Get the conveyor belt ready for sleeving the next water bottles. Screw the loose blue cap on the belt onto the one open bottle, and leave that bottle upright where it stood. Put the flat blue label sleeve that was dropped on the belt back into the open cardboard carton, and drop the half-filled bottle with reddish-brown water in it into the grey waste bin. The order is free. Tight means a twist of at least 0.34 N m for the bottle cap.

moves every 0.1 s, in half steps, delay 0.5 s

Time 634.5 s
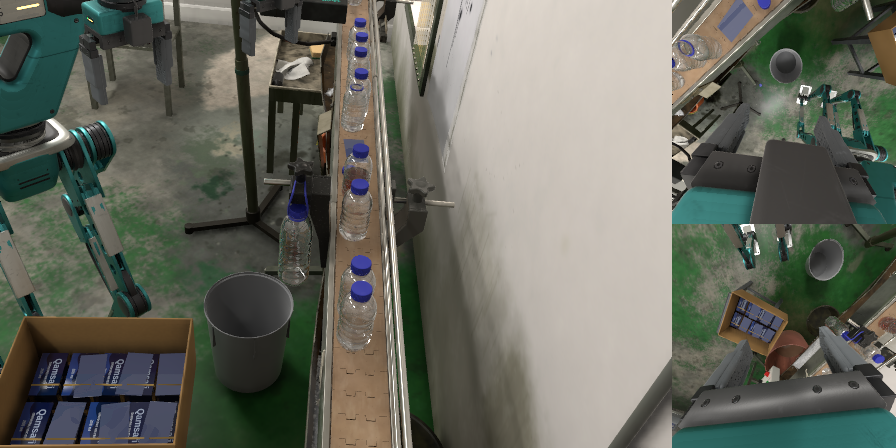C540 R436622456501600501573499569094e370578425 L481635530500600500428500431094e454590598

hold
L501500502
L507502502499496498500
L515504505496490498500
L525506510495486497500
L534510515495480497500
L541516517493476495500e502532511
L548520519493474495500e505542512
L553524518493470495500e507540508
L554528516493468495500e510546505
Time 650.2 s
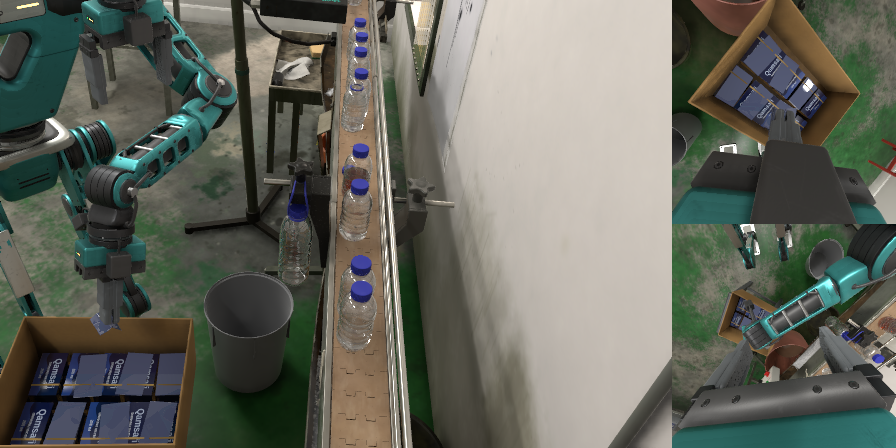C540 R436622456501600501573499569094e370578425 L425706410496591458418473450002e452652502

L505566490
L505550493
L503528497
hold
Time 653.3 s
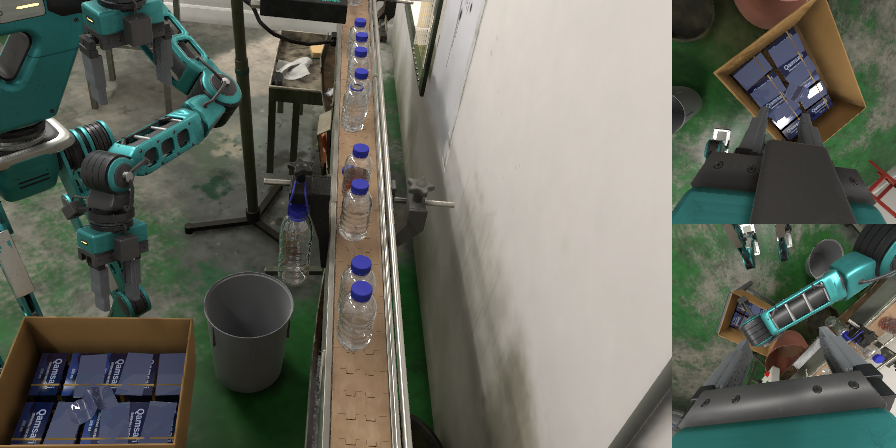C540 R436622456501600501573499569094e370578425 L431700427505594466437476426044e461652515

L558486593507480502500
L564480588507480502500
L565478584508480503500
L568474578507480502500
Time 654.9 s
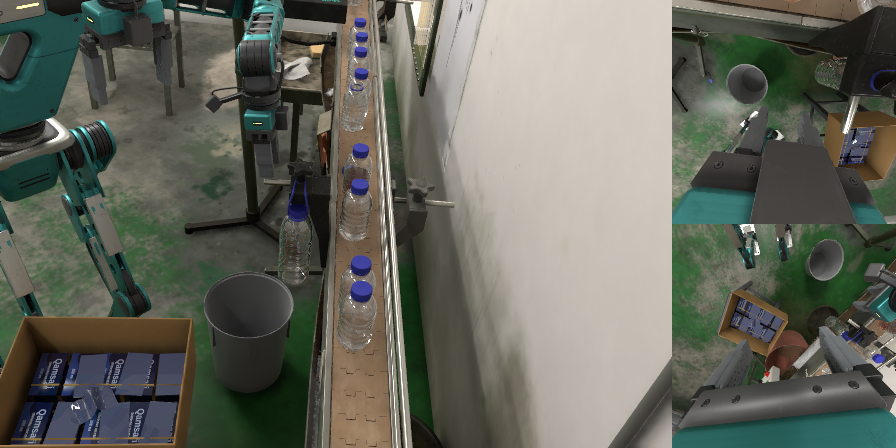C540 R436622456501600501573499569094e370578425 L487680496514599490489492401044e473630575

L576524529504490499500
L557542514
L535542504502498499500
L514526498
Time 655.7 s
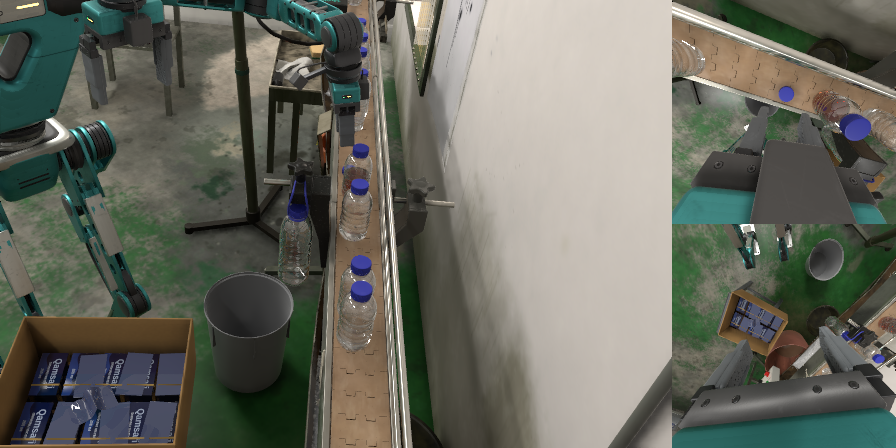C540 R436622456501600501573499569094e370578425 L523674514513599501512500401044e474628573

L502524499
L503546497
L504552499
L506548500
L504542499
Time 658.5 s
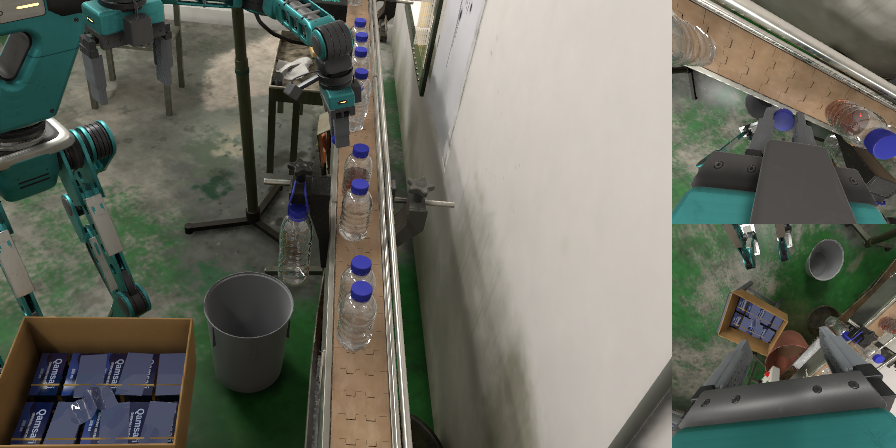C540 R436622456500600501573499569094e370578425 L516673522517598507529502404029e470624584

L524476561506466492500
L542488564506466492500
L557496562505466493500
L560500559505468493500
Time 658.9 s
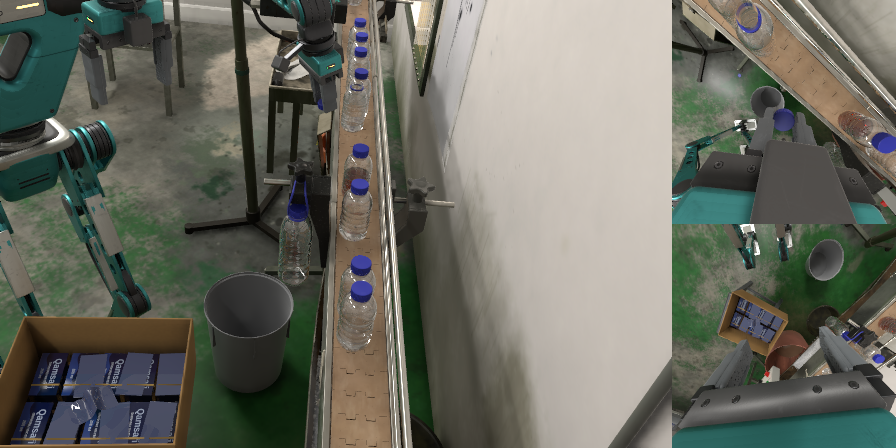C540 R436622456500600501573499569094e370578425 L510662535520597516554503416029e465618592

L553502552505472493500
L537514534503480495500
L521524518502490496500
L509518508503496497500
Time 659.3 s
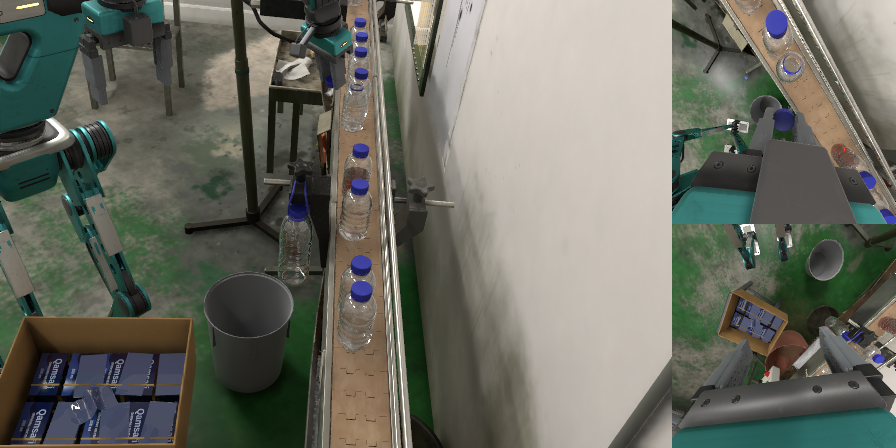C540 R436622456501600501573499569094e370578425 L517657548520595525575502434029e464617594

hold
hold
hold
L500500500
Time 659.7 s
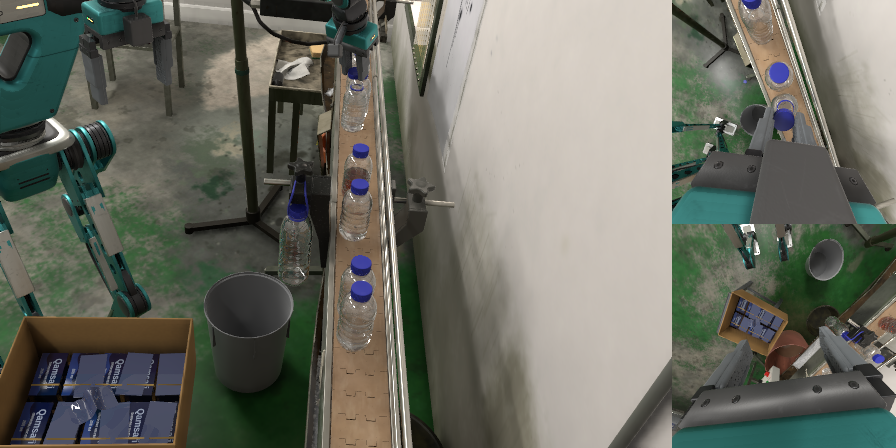C540 R436622456501600501573499569094e370578425 L527660558518593531586500449029e465618592

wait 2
L500504500
L499510498
L499512498
L500510500
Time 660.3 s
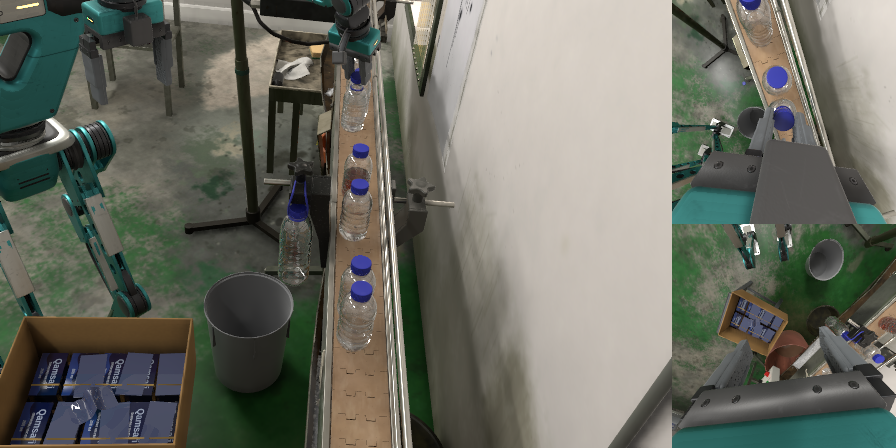C540 R436622456501600501573499569094e370578425 L527661558518593532587500450029e465618592

L501506504
L502502506497500500500
L504500507
L504500507494500502500
L503502503487500509500
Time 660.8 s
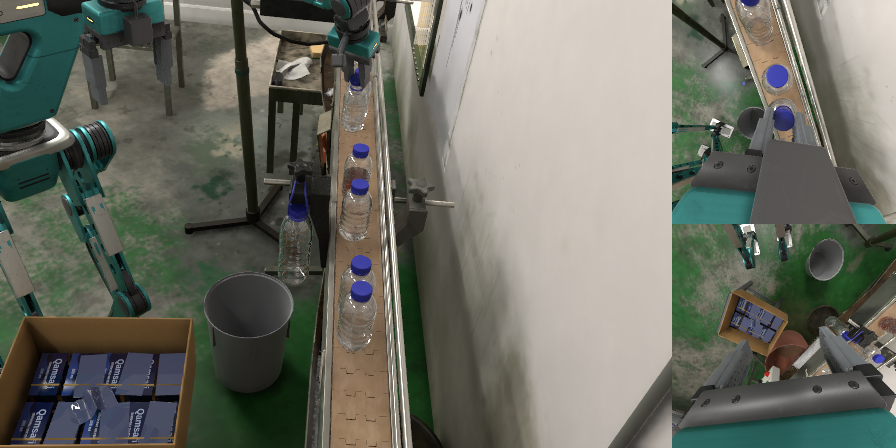C540 R436622456501600501573499569094e370578425 L527663558518593532586500450029e465618592

L500502500479500513500
L500502497475500514500
L499504496476500513500
L497504497485500508500
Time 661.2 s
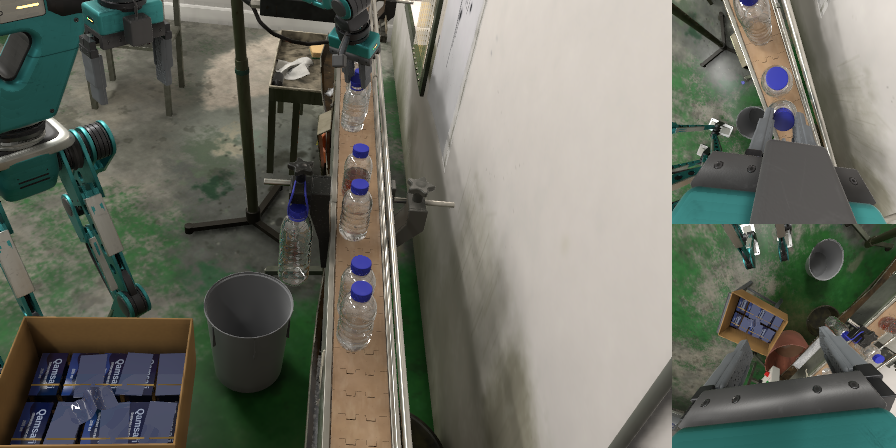C540 R436622456501600501573499569094e370578425 L528664559518593531586500450029e464618593

L497506497
L499506498
L500506500
hold
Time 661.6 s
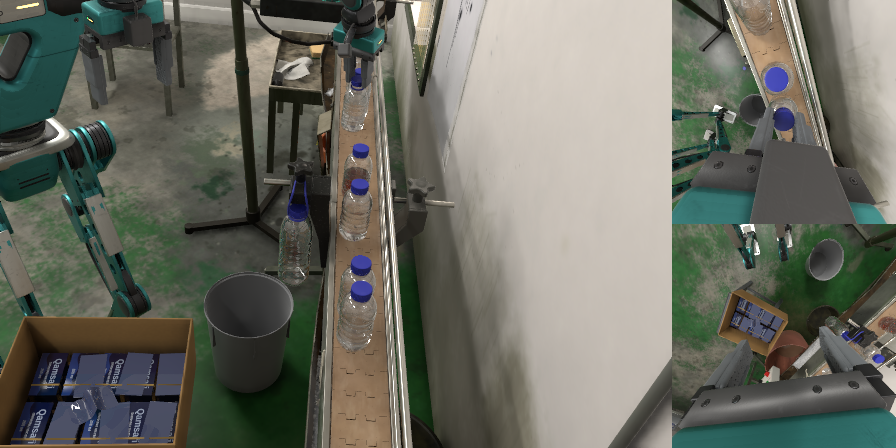C540 R436622456501600501573499569094e370578425 L528664559509598515587500450029e464617594

hold
L500514500
L500520500500502500500
L500522500501514502500
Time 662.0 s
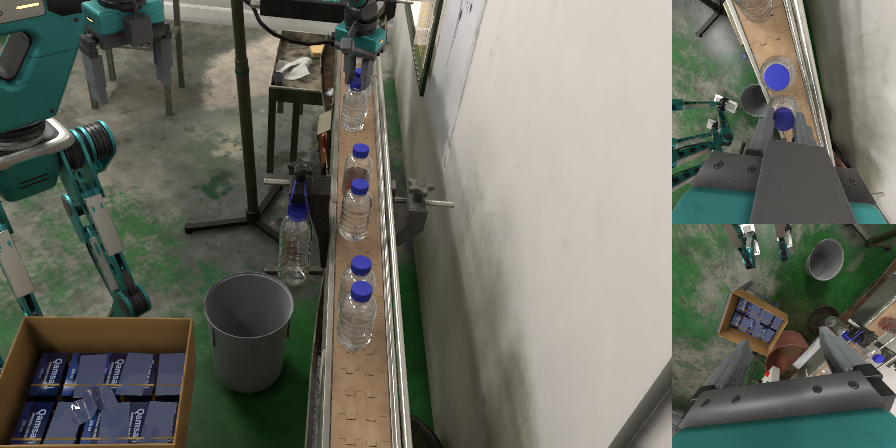C540 R436622456501600501573499569094e370578425 L527665559507599511587500450029e463617595

L500522500501530502500
L500522500501536502500
L500522500500536503500
L500522500500538503500
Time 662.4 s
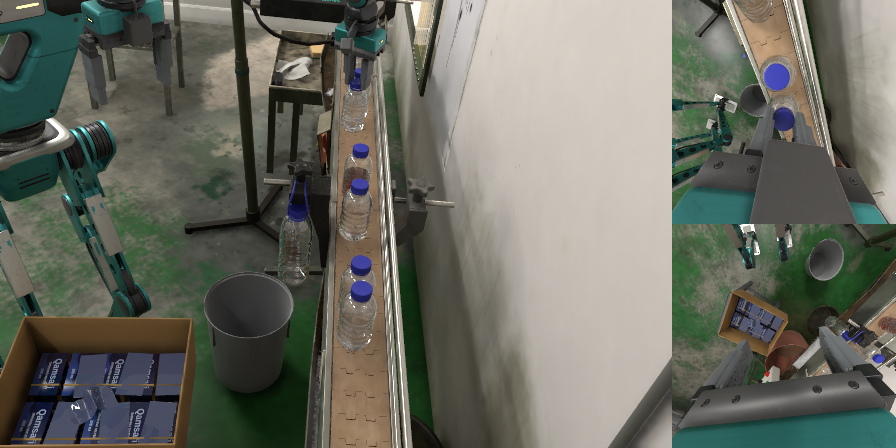C540 R435622456501600501573499569094e370578425 L527665559508599511587499450029e463617595

L500522500501538502500
L500522500501536502500
L500522500500536500500
L500522500500538500500
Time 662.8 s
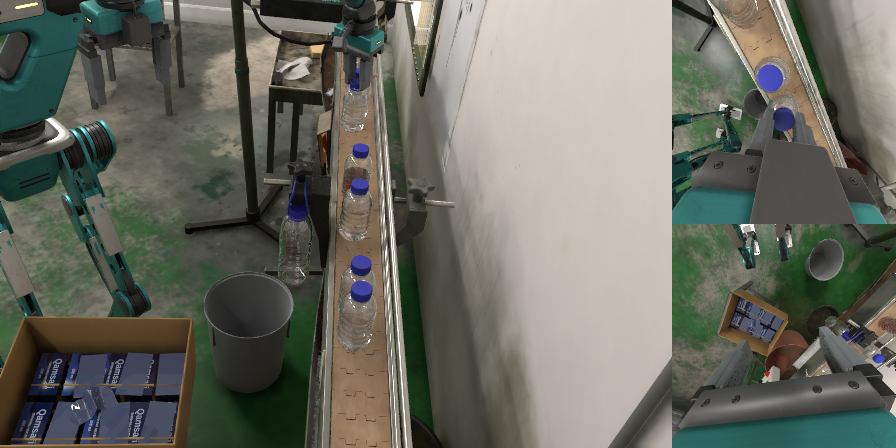C540 R435622456501600501573499569094e370578425 L527665559510599510577499436029e463616596

L500522500501538502500
L500522500501536502500
L500522500501536502500
L500522500501538502500
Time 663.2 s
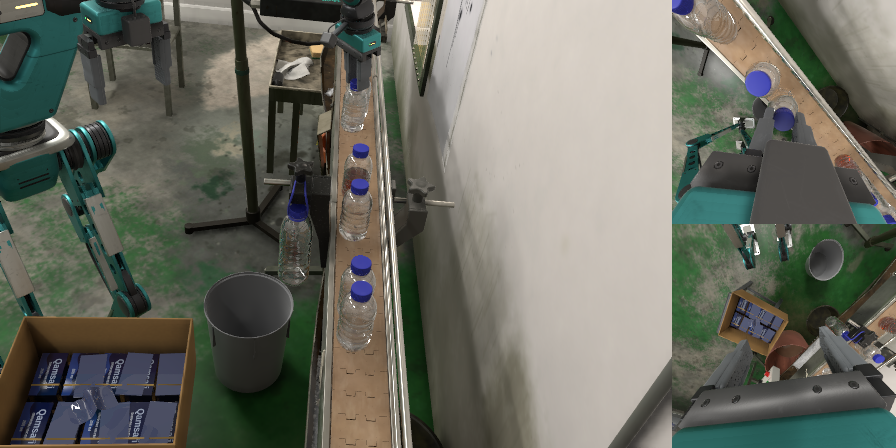C540 R435622456501600501573499569094e370578425 L528665559512599507556499417029e461615597

L500522500501538502500
L500522500501538502500
L500522500501536502500
R504506505504504499500 L500522500501536502500
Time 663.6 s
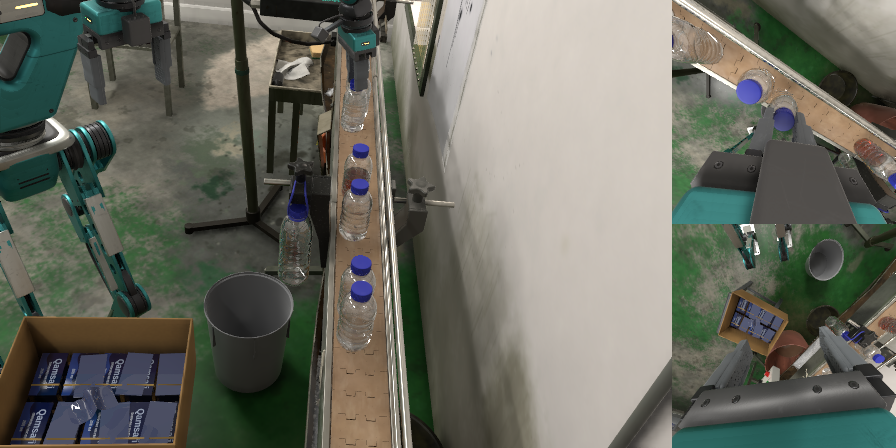C540 R435622456501600501573499569094e370578425 L528665558514599504529499404029e460613599

R505512509510510499500 L500522500501538502500
R506518513514514498500 L500522500501538502500
R509524516519516497500 L500522500501536502500
R509528519523520496500 L500522500501536502500
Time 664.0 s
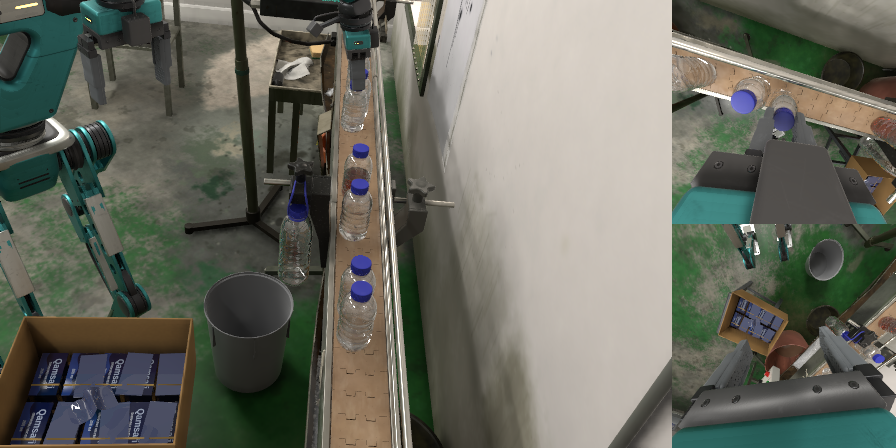C540 R435622456501600501573499569094e370578425 L528665558515599500501500400029e459612600

R510530521526522496500 L500522500501538502500
R511530522527524495500 L500522500500538500500
R511532522527524495500 L500522500501536502500
R510532523527524495500 L500522500501536502500
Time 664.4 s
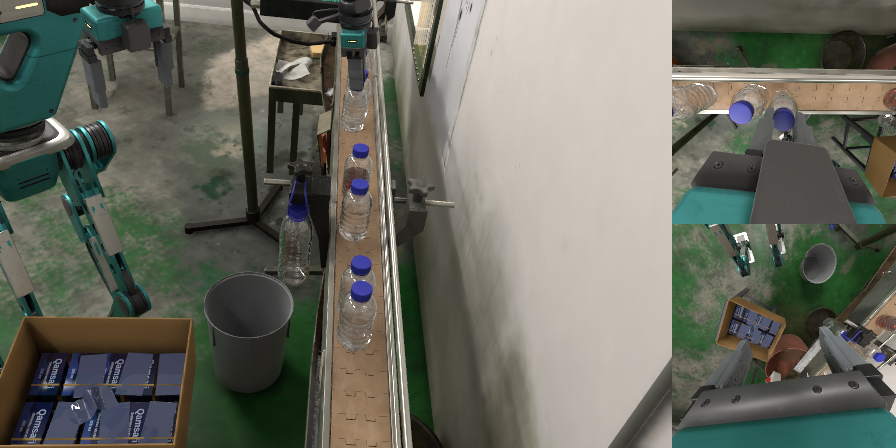C540 R436625458503600509578492562094e369581421 L528665558514599496474500403029e458612601

R511530522527524495497 L500522500501538502500
R511528522527524495500 L498522501501538502500
R511528519524524497500 L500522500501534502500
R508518512514514498500 L501522502501522502500
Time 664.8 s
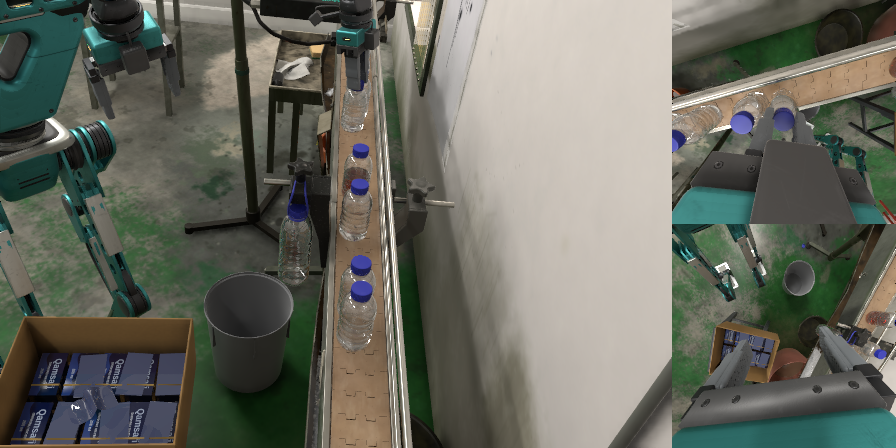C540 R438631463510596528587478544094e367588415 L528665558513599492449500414029e458611601

hold
hold
R504500502500500500500
hold
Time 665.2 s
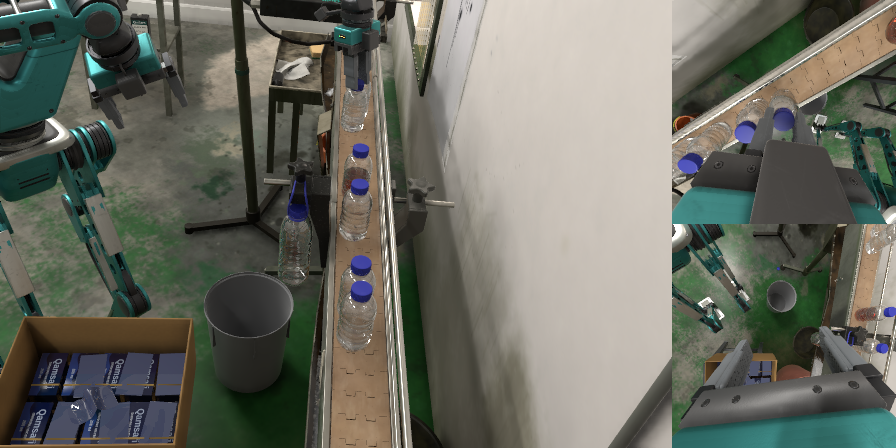C540 R439638468520587544592468522091e363596409 L528665558511599488428500431029e458611601

R503502500
hold
hold
hold
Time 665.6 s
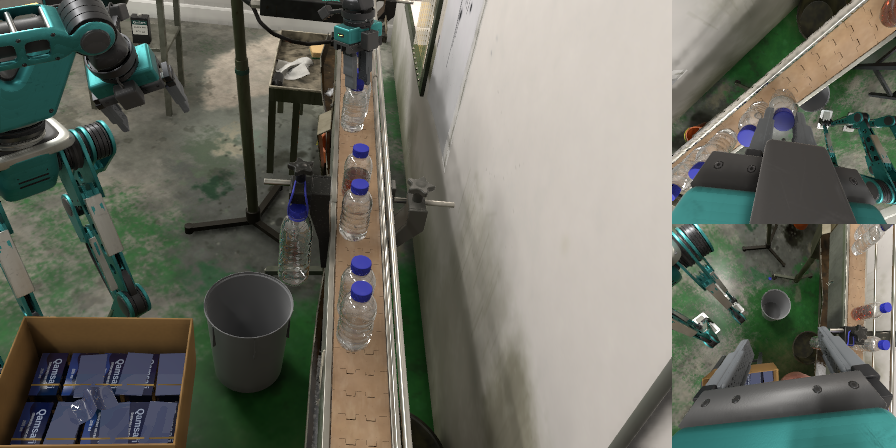C540 R440639468523585547593466517091e363597409 L528665558510599488423500436029e458612601

hold
hold
R507502502
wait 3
R506514510511510498500 L487494498e495500507
R511526519523520496500e484524482 L471468491501498502500e486496512
R510528518527524495500 L448460477500494500500
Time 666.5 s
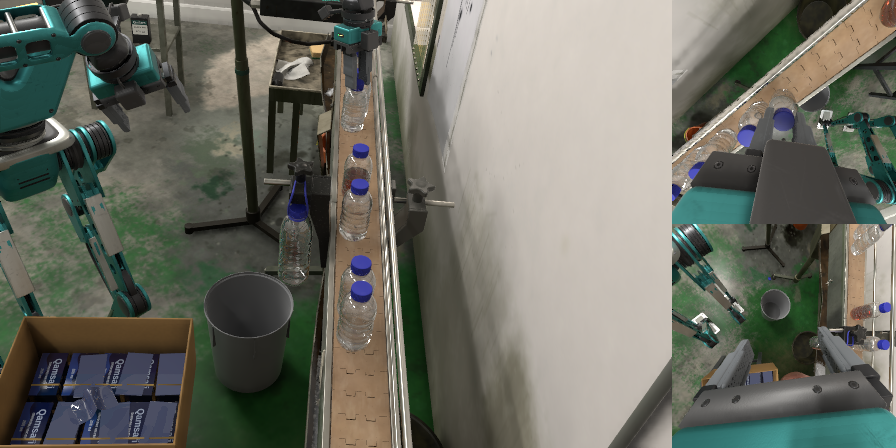C540 R440639468523585547592466517091e363597409 L528665558510599488423500436029e458612601

R507526518527526495500 L427474468500490500500
R509528519527526495500 L419488459500488500500
R509528519527524495497 L416490449498488501500
R509528516527524495500 L418492439498488501500
R510528518527524495500 L427494431500486503500
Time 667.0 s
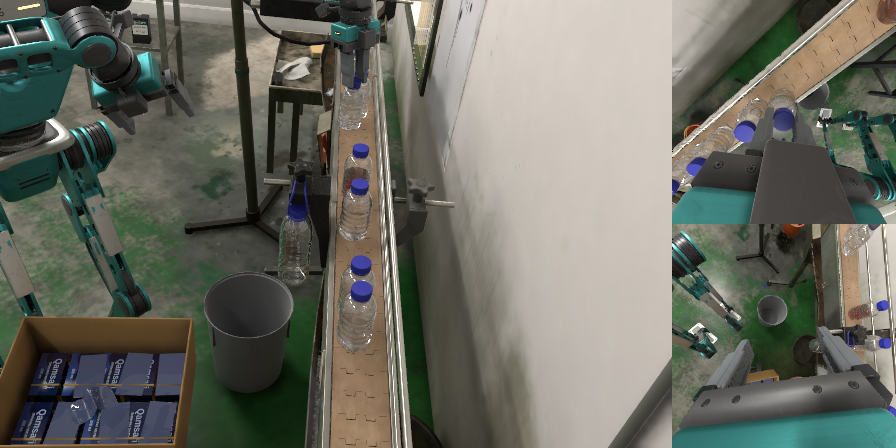C540 R442643471530579553593463504091e361602406 L523661556510599488424500435029e455610604

R510526518527524495500 L434496425500486503500
R509526516527524495500 L439498421500488500500
R510526515526526493500 L442500418500488500500
R510528515526526493500e512476508 L443500417498488501500
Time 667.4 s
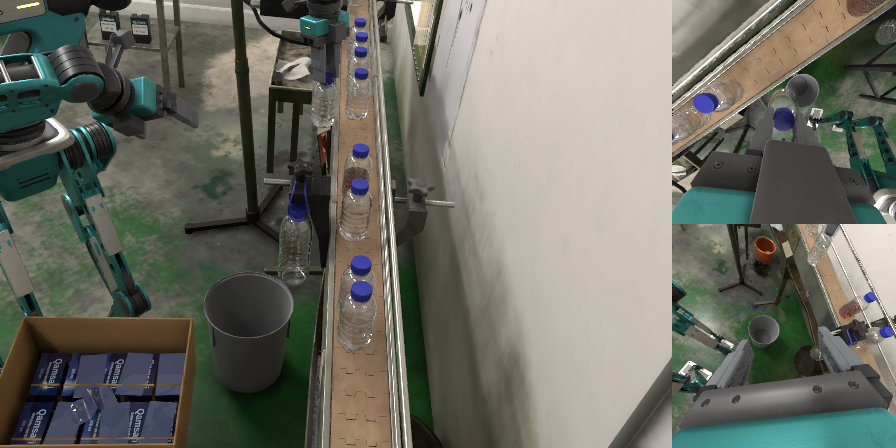C540 R444649475544566562590461478088e357610403 L505658547511599489430500428029e450607607

R509526519527522495500e538428528 L445500416498488501500
R509524516529522496497e551410543 L445498416500488500500
R511524509527526495500e550452542 L445498416500488500500
R512528508526526493500e539504527 L445498418498488501500
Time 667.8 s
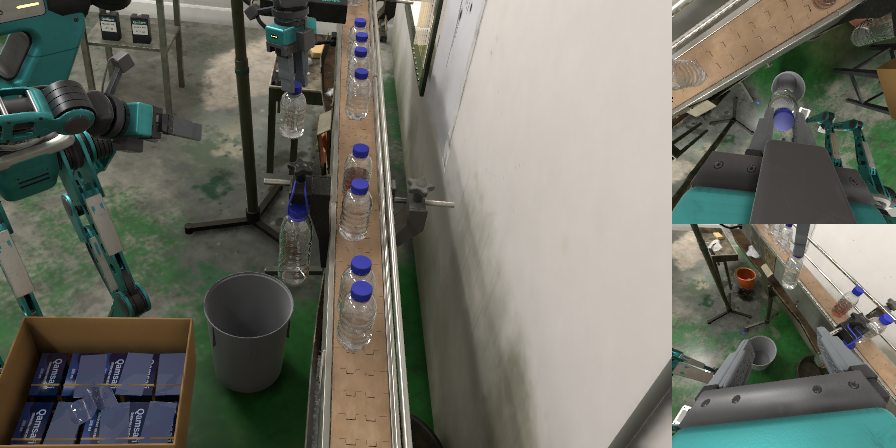C540 R446655479558550564581465454088e355614402 L490658530512599491438500422029e457611601

R512528511527526495500e533536516 L448498423498488501500
R515528514527526495500 L455500433500488500500
R520526517527524495500 L465500448500492500500e520506432
R527528522526524496500 L477500464498496501500e512490463
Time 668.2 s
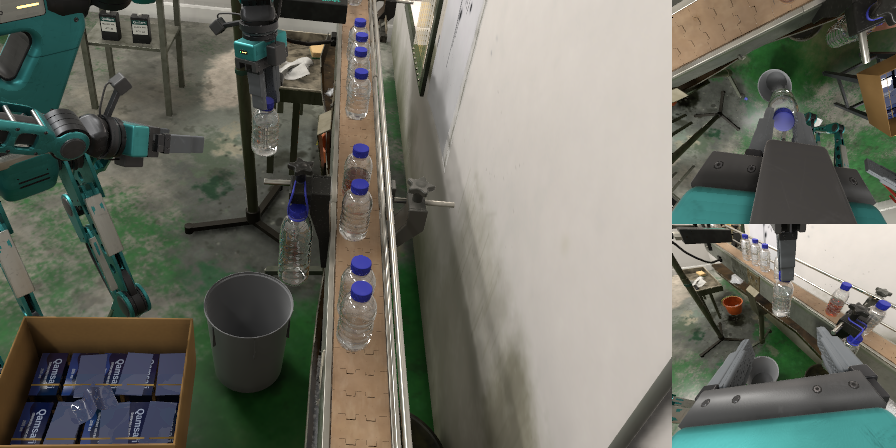C540 R448661483571534561570474434088e365601409 L478658511512599492445500416029e470621585

R538524525522522494500 L488498484498498501500
R549520529517516495500
R558516529511510498500
R561510527e534524545 L500500500
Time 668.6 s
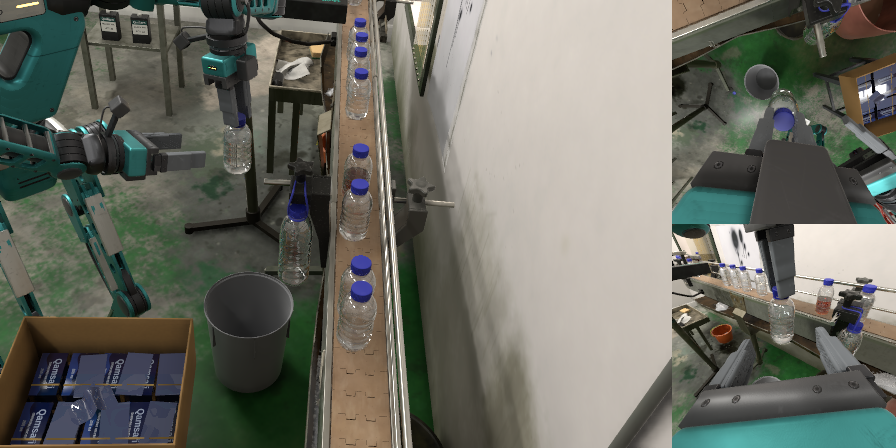C540 R451667485583519552554487417085e371612412 L467657495513599493453500412029e476626566

R556506525
R545504521
R525502513e508518515
R508500503e500508500
